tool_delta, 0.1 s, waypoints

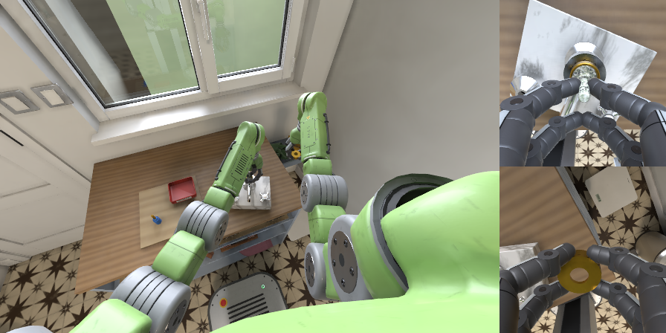R 207 618 521, 0 100 0, 99 0 -12, 9, tips 21 -14 143, 18 12 144, -18 14 145, -18 -20 145. L 3 667 431, 0 100 0, 95 0 32, 3, tips 18 11 146, 18 -9 146, -18 -5 145, -18 5 145. Base. Camera 807, 0 81 59, 100 0 0

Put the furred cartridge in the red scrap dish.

R500499500500500501491t498517492i500471483m500469482r500534482 L500499474500500500497t500488495i500517492m500514493r500486493 B499501500
